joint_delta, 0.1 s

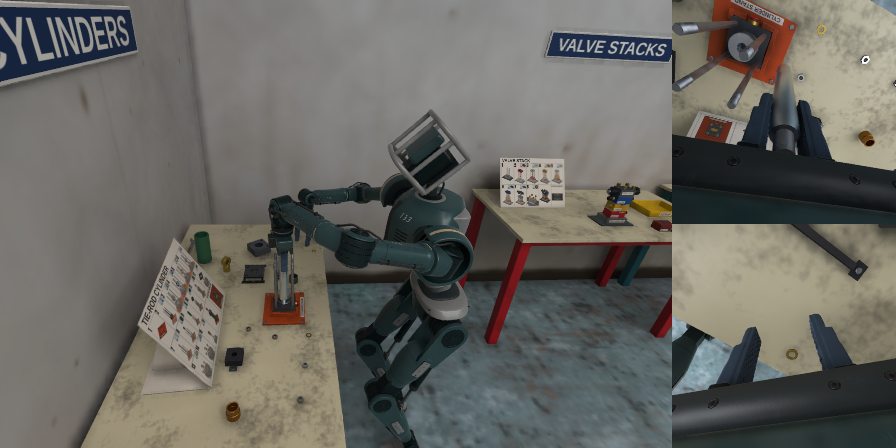R joints 35 61 -34 106 -110 93 -13, 439 -339 86, 9 9 -99, 70 -71 0, 52. L joints 111 20 -104 80 110 -88 65, 511 82 256, 0 1 -100, -15 99 1, 25. Torso joints 393. Base. Camera 484 1091 967, -12 -87 -48, -99 10 5

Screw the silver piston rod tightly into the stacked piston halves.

R458490521573493419560500 L502500502500501499501491
